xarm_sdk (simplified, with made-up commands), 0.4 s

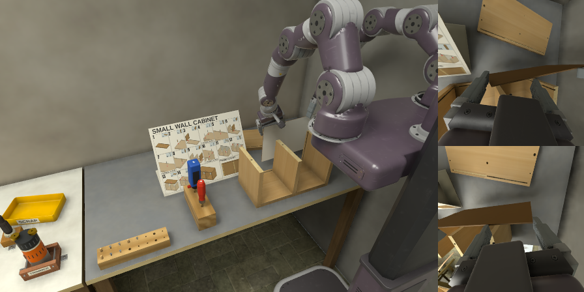R 513 -162 1028, 0 23 -97, 8 -97 -23, 92. L 500 91 1022, 30 -35 -89, -19 -93 31, 91. Base. Camera -399 682 1659, 77 -29 -57, -36 -93 -2
right.set_servo_cartesian([513.1, -162.0, 1028.2, -166.6, -0.8, 4.4])
right.set_gripper_position(829)
left.set_servo_cartesian([500.0, 91.5, 1021.5, 160.8, -20.4, -4.6])
left.set_gripper_position(827)
base.move(0.0, 0.0, 0.0)

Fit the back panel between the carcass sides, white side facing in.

right.set_servo_cartesian([501.9, -158.8, 1001.7, -166.6, -0.4, 1.3])
right.set_gripper_position(817)
left.set_servo_cartesian([504.3, 86.0, 992.6, 158.7, -20.8, -7.2])
left.set_gripper_position(815)
base.move(-0.1, 0.0, 0.0)
